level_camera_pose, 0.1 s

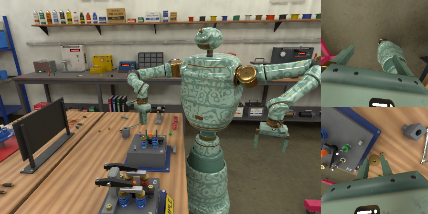R -113 495 1089, 0 100 0, -64 0 77, 33. L 527 524 831, 0 100 0, -92 0 38, 110. Base. Camera 661, 0 35 94, 100 1 0
R472624522500600500436500577033 L632631458500600500408500538110 B500500500

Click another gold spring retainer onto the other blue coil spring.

R476617512500600500436500577000 L632631458499600500408499538110
